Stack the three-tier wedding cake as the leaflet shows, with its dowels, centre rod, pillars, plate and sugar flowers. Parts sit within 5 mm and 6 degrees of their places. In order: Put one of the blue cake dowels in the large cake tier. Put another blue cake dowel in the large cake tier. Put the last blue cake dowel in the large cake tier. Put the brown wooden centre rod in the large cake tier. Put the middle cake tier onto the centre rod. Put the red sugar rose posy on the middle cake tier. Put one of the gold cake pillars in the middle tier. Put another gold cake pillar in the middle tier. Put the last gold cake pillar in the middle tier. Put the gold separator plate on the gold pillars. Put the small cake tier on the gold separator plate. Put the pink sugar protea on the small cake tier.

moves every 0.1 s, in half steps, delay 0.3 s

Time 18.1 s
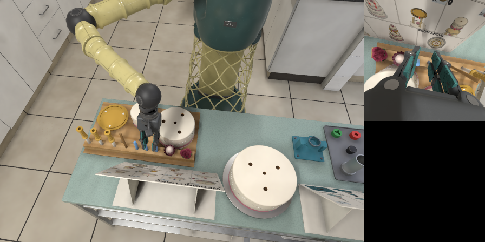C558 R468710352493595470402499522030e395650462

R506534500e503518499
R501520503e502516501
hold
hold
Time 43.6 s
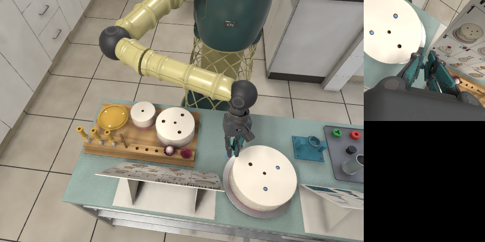C558 R545688336501595470400500494012e441638415

R554520488498492499500e541514483
R524514494
R506506500
hold
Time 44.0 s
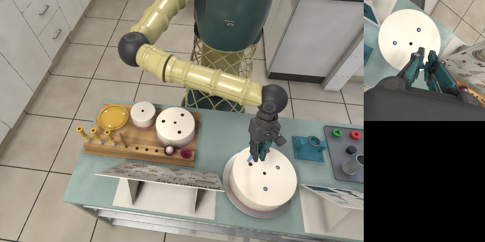C558 R566688331504595470401499486012e459638407

hold
hold
hold
hold
R497500501
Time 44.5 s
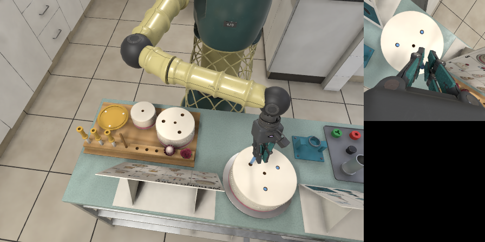C558 R569690331505595470401500484012e461639406

hold
R500500500
hold
hold
R501508498
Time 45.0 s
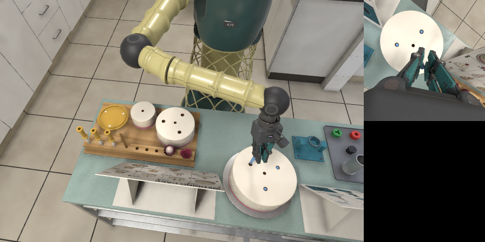C558 R569690331505595470401500484012e461639406

R501518496
R503526499
R502532501
R502546501e497532503
R500560500500498500500e499544502
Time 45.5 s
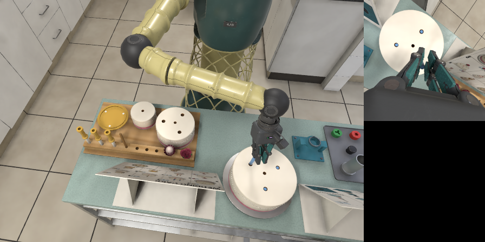C558 R569692330505595470401500484012e461640406

R500570500e502538501
R500568500e502534501
R500548500e499528504
R499534502e499518502
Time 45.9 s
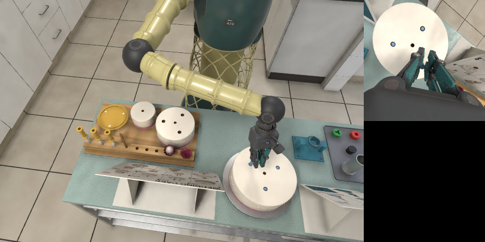C558 R569700330505595470401500484012e461646406

R500518500
hold
hold
R500498500500500500518
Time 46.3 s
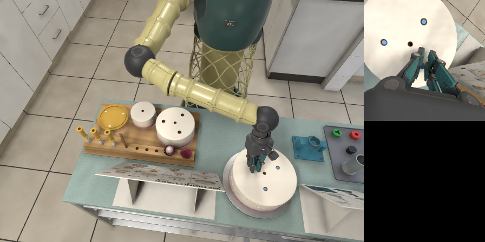C558 R569713330505595470401500483012e462651406

hold
hold
hold
hold
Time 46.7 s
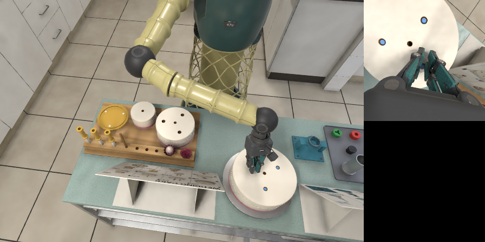C558 R569714330505595470401500483012e462652406

hold
hold
R485478511500504500500
R465460523500510500500e463480514
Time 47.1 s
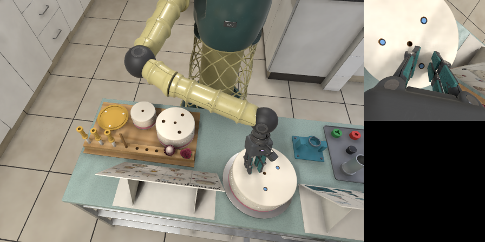C558 R569714330505595470401500483030e462652406

R434464537500512500500e434484528
R413482548500512500500e414490540
R400488549502512501500e404492549
R397490544502512501500e410496551
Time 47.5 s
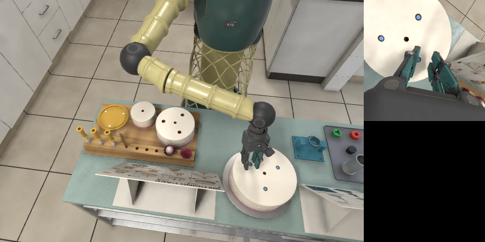C558 R564709333504595469401500488030e458649408

R393488538502512501500e410492556
R395488535502512501500e416492558
R391488527502512501500e419490561
R391490522502512501500e425490561
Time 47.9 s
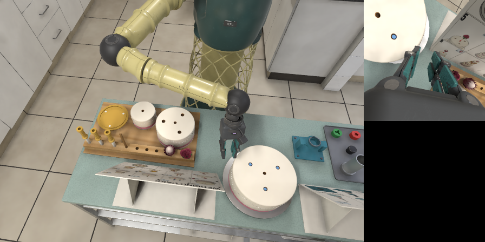C558 R542707344501595469400500497030e438648417

R390490518502512501500e429488563
R389488515502512501500e435492563
R387488515502512501500e436490567
R390488513502512501500e443494566
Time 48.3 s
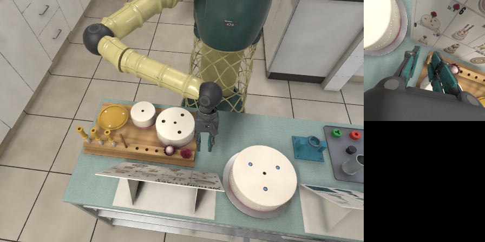C558 R519704349498595470400500505030e421646430

R390490513500514500500e443496570
R391490512500514500500e448490568
R390490513499512502500e453492568
R390486513499512502500e457496567
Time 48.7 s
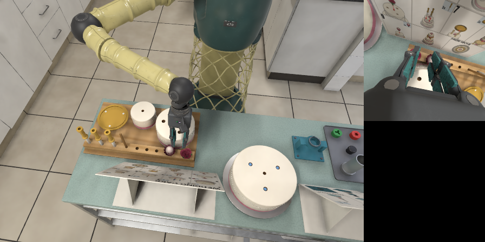C558 R494702352496595471401500514030e406644445

R390488513500512500500
R390490513500512500500e465490564
R391488512499512502500e467498564
R392490512499512502500e470498561
